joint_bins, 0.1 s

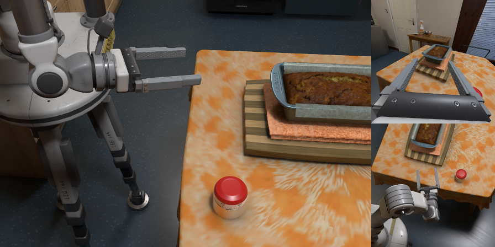R joints -28 32 -2 138 98 81 11, 226 368 208, -29 95 -15, 96 29 -2, 80. Torso joints 232. Camera 780 360 597, -71 1 -70, 2 100 -1

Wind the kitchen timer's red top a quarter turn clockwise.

134 133 136 120 116 121 139 255 128
